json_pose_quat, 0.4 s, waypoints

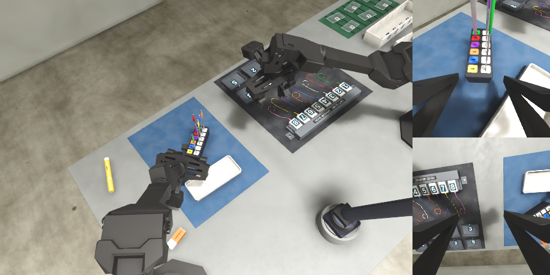R 350 -15 188, 6 -4 -100, -5 100 -4, 66. L 383 240 49, 48 -49 -73, -73 -68 -3, 66. Camera -84 395 888, 50 -23 -83, -51 -86 -7
{"right": {"position": [0.350, -0.015, 0.188], "rotation": [0.032, -0.025, 0.999, -0.020], "gripper": 0.066}, "left": {"position": [0.383, 0.240, 0.049], "rotation": [0.136, 0.849, -0.377, 0.344], "gripper": 0.066}}

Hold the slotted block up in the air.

{"left": {"position": [0.401, 0.220, 0.011], "rotation": [0.152, 0.853, -0.370, 0.336]}}
